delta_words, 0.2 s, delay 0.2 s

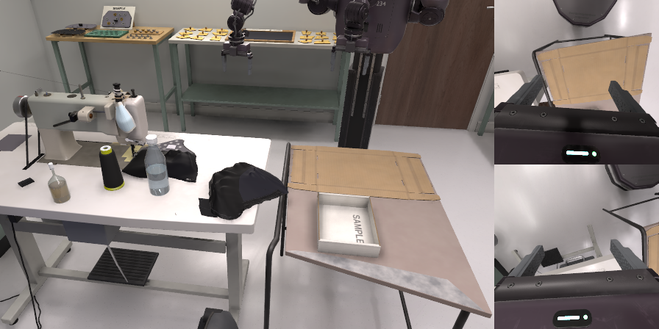R -47 547 1637, 0 100 0, 92 0 -38, 110. L 389 470 1412, 0 100 0, 92 0 -38, 110. Base. Camera 1528, 0 54 84, 100 0 0

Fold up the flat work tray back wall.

R right 0 tipaway 0 L right 0 tipaway 0 B493618446
